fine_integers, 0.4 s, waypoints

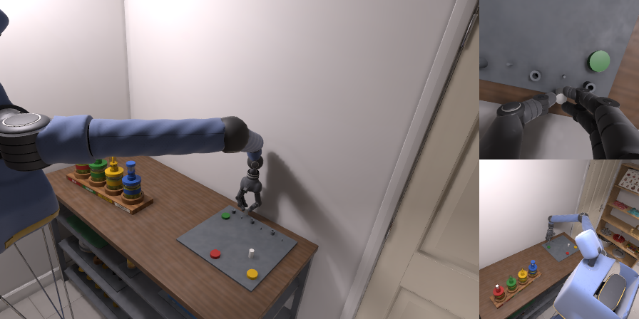R 851 -585 65, 0 3 -100, 1 100 3, 9, tips 0 -16 176, 15 16 178, -15 15 177. Base. Camera -346 -1066 951, 82 38 -44, 46 -88 10
85123,-58508,6501,-178,-31376,-426,936,0,-1632,17613,1517,1579,17773,-1517,1529,17748,0,0,0

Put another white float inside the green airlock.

83916,-54167,11798,-181,-31404,-450,0,0,-1204,17425,1517,1100,17602,-1517,1314,17652,1,0,2
